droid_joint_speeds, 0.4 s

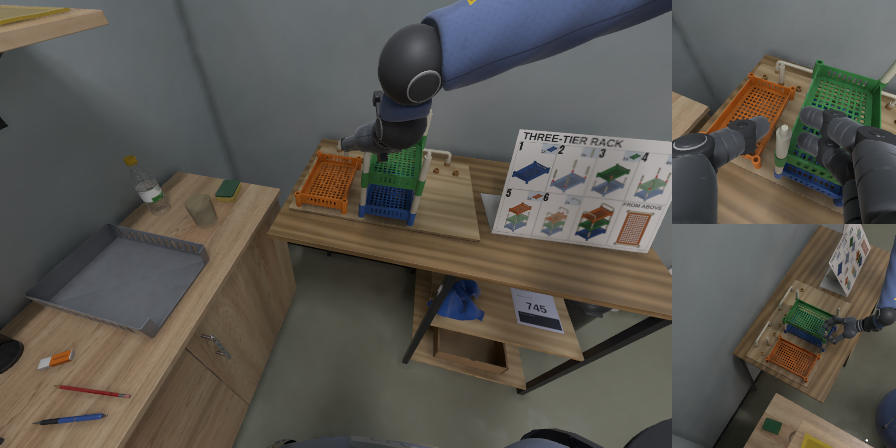R joints 125 33 -118 135 -70 -38 -85, 754 -119 267, 80 4 -60, 6 -100 1, 30, tips 0 -27 176, 15 26 178, -15 26 178. Torso joints 652. Base. Camera 137 -9 628, 69 -3 -72, -5 -100 0

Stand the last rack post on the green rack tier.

[0.00, -0.07, 0.05, -0.38, 0.04, 0.15, -0.18, 0.80, 0.000, 0.000, 0.000, 0.000, 0.000, 0.000, 0.000, 0.000, 0.000, 0.000, 0.000, 0.000, 0.002]
